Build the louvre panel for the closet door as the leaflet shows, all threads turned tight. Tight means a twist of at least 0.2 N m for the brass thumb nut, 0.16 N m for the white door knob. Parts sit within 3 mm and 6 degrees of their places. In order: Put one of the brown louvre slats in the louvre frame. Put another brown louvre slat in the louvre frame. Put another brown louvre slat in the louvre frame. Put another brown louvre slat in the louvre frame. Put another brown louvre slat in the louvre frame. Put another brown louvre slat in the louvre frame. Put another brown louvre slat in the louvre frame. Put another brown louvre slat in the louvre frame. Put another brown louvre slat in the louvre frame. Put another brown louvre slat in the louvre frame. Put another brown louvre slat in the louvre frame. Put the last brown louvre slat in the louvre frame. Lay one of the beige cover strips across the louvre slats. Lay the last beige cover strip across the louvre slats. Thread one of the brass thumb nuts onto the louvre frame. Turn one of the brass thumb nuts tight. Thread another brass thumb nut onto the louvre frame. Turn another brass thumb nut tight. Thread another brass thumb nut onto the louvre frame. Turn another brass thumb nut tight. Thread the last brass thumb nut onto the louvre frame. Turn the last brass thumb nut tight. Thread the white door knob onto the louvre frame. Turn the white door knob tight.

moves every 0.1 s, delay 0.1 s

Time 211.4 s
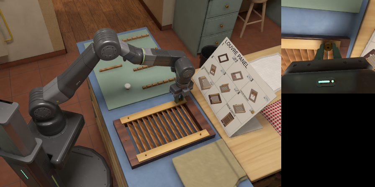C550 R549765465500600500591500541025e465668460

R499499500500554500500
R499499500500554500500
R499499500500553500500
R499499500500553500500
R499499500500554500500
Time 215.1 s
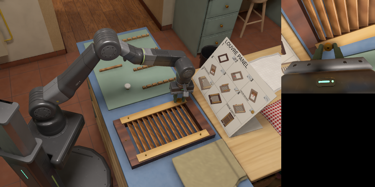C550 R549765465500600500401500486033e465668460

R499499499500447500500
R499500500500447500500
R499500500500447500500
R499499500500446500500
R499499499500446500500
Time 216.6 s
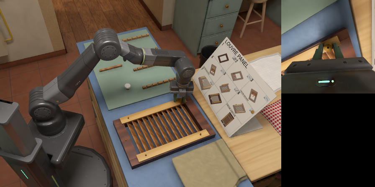C550 R549766465500600500600500500033e465668460

R499499500500447500500
R499499500500450500467
R499499500500466500500
R499499500500484500500
R499499499500495500500
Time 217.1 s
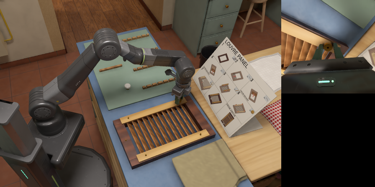C550 R549765465500600500556500583033e465668460

hold
hold
hold
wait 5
R499499499500522500500
R499499499500544500500
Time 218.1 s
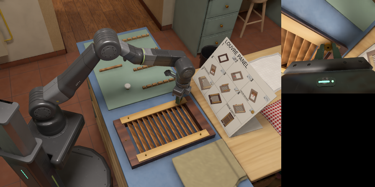C550 R549765465500600500552500586025e465668460

R499499499500552500500
R499499499500553500500
R499499499500553500500
R499499499500553500500
R499499499500553500500
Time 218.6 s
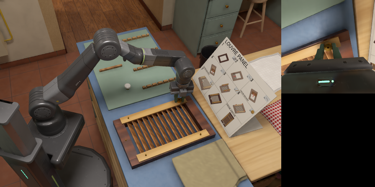C550 R549765465500600501600500501025e465668460

R499499499499553500500
R499499499499553500500
R499499499500553500500
R499499499500553500500
R499499499500553500500
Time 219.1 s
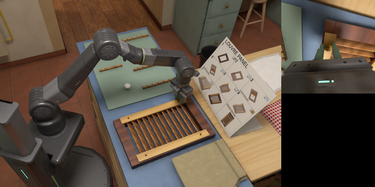C550 R549766465500600500555500417025e465668460

R499499499500553500500
R499499499500554500500
R499499499499554500500
R499499499499553500500
R499499499500553500500
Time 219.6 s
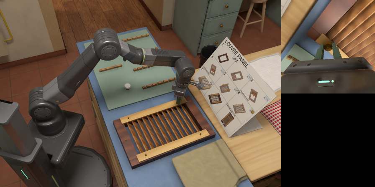C550 R549766465500600500468500405025e465668460

R499499499500553500500
R499499499500553500500
R499499499500553500500
R499499499500553500500
R499499499500553500500
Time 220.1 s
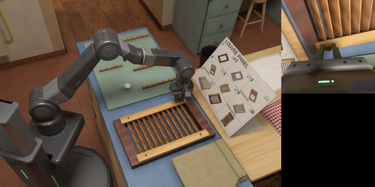C550 R549766465500600500401500484025e465668460

R499499499500553500500
R499499499500553500500
R499499499500553500500
R499499499500550500510
R499499499500534500508
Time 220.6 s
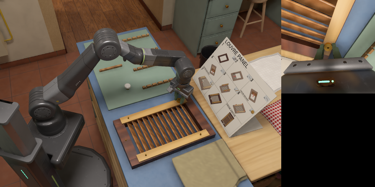C550 R549766465500600500433500574025e465668460

R499499499500517500500
hold
hold
hold
hold
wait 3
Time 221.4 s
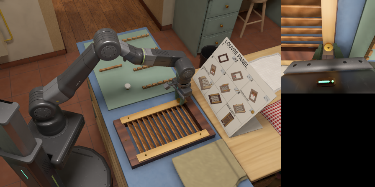C550 R549766465500600500452500588033e465668460

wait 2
R498499500500479500500
R498499500500457500500
R499499500500449500500
R499499500500448500500
R499499500500448500500
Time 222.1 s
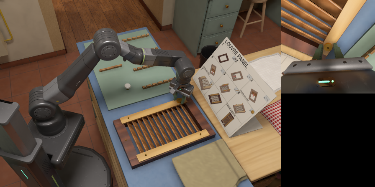C550 R549766465500600500411500545033e465668460

R499499500500448500500
R499499500500448500500
R499499499500448500500
R499499499500449500500
R499499499500449500500
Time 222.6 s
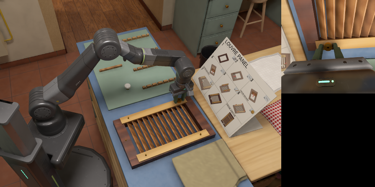C550 R549766465500600500413500451033e465668460

R499499500500448500500
R499499500500448500500
R499499500500448500500
R499499500500448500500
R499499500500448500500
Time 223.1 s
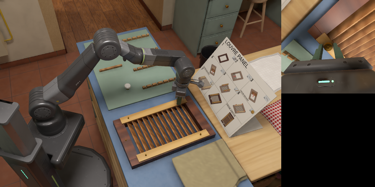C550 R549766465500600500482500402033e465668460

R499499499500448500500
R499499499500448500500
R499499500500449500500
R499500500500449500500
R499500500500448500500
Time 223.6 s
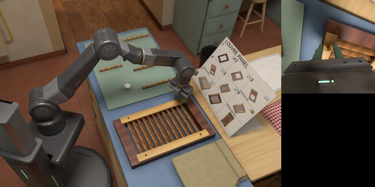C550 R549766465500600500571500430033e465668460

R499499500500448500500
R499499500500448500500
R499499500500448500500
R499499499500451500500
R499499499501466500500
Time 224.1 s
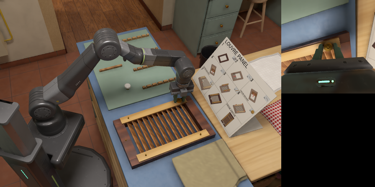C550 R550766465500600500596500528033e465668460

R498499500501483500467
R498499500500493500500
R499499500500497499500
hold
R499499499500499500500
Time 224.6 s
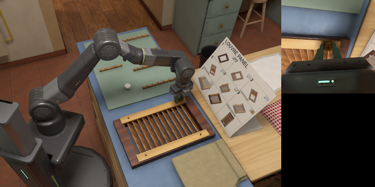C550 R549766465500600501585499552025e465668460

hold
hold
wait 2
R499499500500522500500
R499499499500543500500
R499499499500551500500
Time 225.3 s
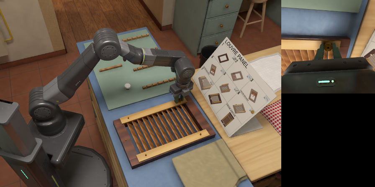C550 R549766465500600501591500541025e465668460

R499499499500551500500
R499499499500551500500
R499499499500552500500
R499499499500552500500
R499499499500551500500
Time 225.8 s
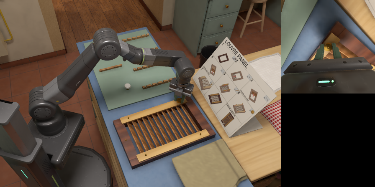C550 R549766465501600500591500458025e465668460

R499499499500551500500
R498499499500551500500
R498499499500551500500
R498499499500552500500
R498499499500552500500
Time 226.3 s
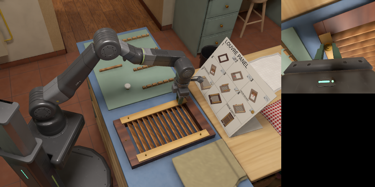C550 R550766465501600500517500401025e465668460

R498499500500551500500
R498499500500551500500
R498499500500551500500
R498499500500552500500
R499499500500549500500
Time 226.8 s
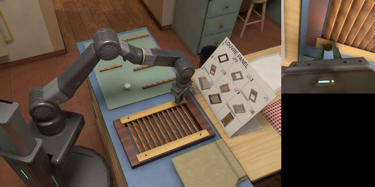C550 R549766465500600499422500437025e465668460

R499499500500537500500
R499499500500524500500
R499499500500517500500
R499499500500516500500
R499499500500517500500
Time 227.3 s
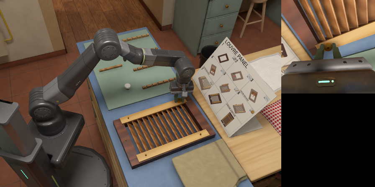C550 R549766465500600499400500492025e465669460

R499499500500517500500
R499499500500516500500
R499499500500517500500
R499499500500517500500
R499499499500517500510
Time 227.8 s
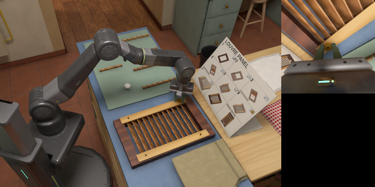C550 R549766465499600500403500524025e465669460

R498499499500513500507
R498499499500508500500
hold
R499499500
hold
